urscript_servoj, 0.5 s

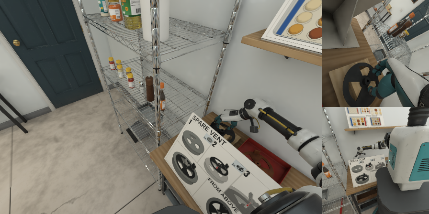R joints -4 68 85 95 -55 -63, 407 -538 90, 12 -12 -98, 70 71 0, 40, tips 15 19 125, 24 74 125, 6 74 125, -10 40 66, -21 39 59. Torso joints 454. Base. Camera 68 -37 702, 68 -26 -68, -36 -93 0
servoj([-0.0735, 1.1804, 1.4848, 1.6551, -0.9587, -1.1054])
rq_move(149)
set_thumb([0.015, 0.019, 0.125])
set_index([0.024, 0.074, 0.125])
set_middle([0.006, 0.074, 0.125])
set_ring([-0.010, 0.040, 0.066])
set_little([-0.021, 0.039, 0.059])
set_torso([0.454])
set_base([0.000, 0.000, 0.0000])

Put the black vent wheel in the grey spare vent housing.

servoj([-0.0473, 1.1109, 1.4392, 1.6056, -0.9771, -1.1450])
rq_move(150)
set_ring([-0.010, 0.040, 0.065])
set_little([-0.022, 0.039, 0.059])
set_base([0.000, 0.000, 0.0003])
